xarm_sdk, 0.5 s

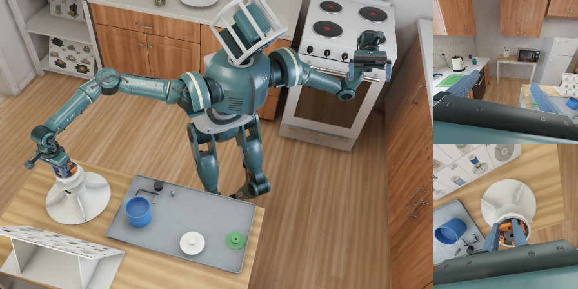R 64 -772 228, -1 0 -100, -77 -64 1, 26. L 376 329 578, 78 -62 -7, -62 -76 -17, 110. Base. Camera 1063 -642 1394, -58 31 -76, 43 90 4
right.set_servo_cartesian([64.2, -771.6, 228.2, 179.7, 0.1, -50.5])
right.set_gripper_position(202)
left.set_servo_cartesian([375.7, 328.5, 578.0, -112.5, -79.5, -106.4])
left.set_gripper_position(850)
base.move(0.0, 0.0, 0.0)

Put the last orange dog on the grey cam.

right.set_servo_cartesian([64.3, -767.0, 227.1, 180.1, 0.4, -50.9])
right.set_gripper_position(155)
left.set_servo_cartesian([375.9, 328.5, 578.2, -112.4, -79.5, -106.4])
base.move(0.0, -0.1, 0.0)
